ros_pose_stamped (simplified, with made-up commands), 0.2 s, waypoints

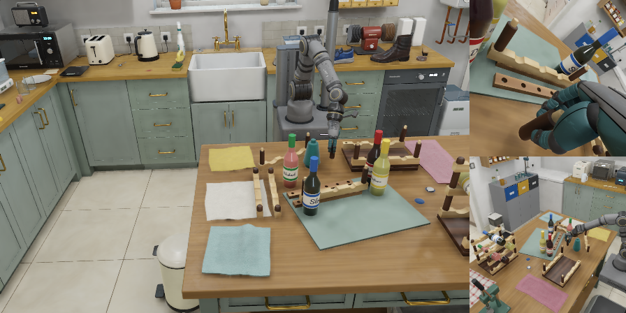R 521 68 115, 1 1 -100, 92 -39 0, 13, tips 13 27 104, 21 53 105, 5 52 104. Base. Camera 1899 -311 908, -86 -2 -51, 0 100 -4
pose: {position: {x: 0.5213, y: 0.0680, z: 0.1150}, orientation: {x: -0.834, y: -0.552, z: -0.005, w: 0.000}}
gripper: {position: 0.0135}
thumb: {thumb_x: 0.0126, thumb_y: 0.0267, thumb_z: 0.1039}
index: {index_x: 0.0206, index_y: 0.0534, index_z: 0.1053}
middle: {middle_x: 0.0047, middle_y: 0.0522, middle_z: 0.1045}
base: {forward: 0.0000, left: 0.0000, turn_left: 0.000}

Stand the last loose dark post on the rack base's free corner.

pose: {position: {x: 0.4254, y: 0.1293, z: 0.1240}, orientation: {x: -0.837, y: -0.547, z: -0.003, w: 0.002}}
gripper: {position: 0.0001}
thumb: {thumb_x: 0.0138, thumb_y: 0.0410, thumb_z: 0.0993}
index: {index_x: 0.0192, index_y: 0.0456, index_z: 0.1030}
middle: {middle_x: 0.0046, middle_y: 0.0459, middle_z: 0.1017}
base: {forward: 0.0002, left: 0.0005, turn_left: 0.000}
